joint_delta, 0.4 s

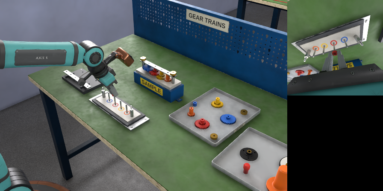R joints 29 -16 124 0 51 0, 496 -244 87, 32 -18 -93, 49 87 0, 16. Camera -459 -861 834, 74 37 -56, 42 -91 -5

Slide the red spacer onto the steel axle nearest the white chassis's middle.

R500501505500493500484
